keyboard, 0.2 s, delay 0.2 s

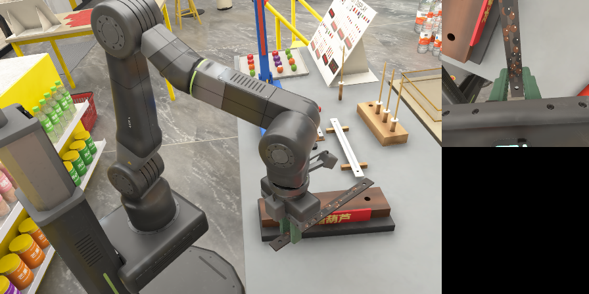R 57 551 424, 0 100 0, 54 0 -84, 21. Base. Camera 664, -9 60 79, 99 15 0

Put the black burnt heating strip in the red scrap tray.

> a3 f6 s47 e7 x21
